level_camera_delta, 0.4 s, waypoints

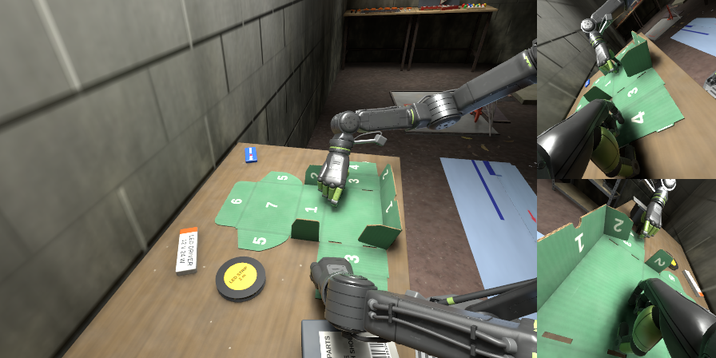R 165 560 688, 0 100 2, -39 2 -92, 20, tips 17 22 105, 17 70 105, 6 44 73, -10 40 64, -21 39 58. L 102 557 376, -5 99 15, -8 14 -99, 26, tips 16 -19 106, 16 -75 108, 6 -44 74, -10 -40 66, -21 -39 59. Base. Camera 1356, -4 56 83, 100 6 0

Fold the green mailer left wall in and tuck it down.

R504513500500500498504t500498502i499504503m500500500r500500500l500500500 L505504517501501499501t501500500i500500500m500500500r500500500l500500500 B500500500
